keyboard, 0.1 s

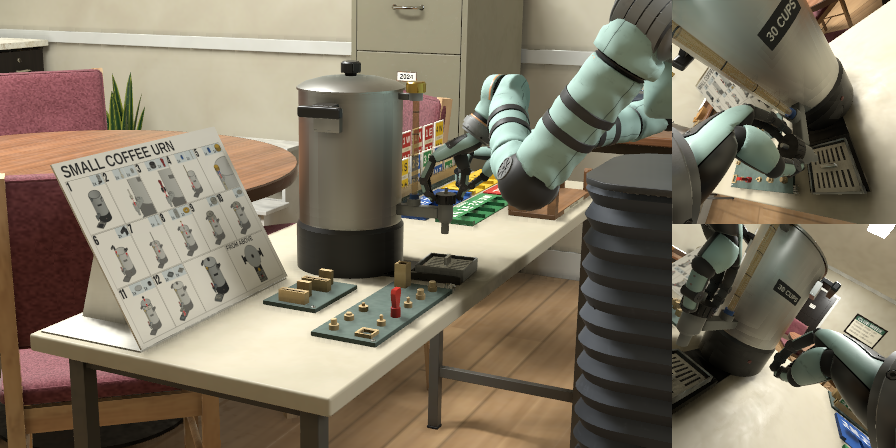R 245 416 1966, -52 84 -14, -84 -48 26, 0, tips 12 40 103, 21 40 101, 2 41 103. L 197 399 1838, 0 100 0, 100 0 6, 36, tips 13 -15 105, 21 -64 105, 5 -64 106. Base. Camera 548, 0 24 97, 100 0 0

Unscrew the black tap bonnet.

L> e11 z6
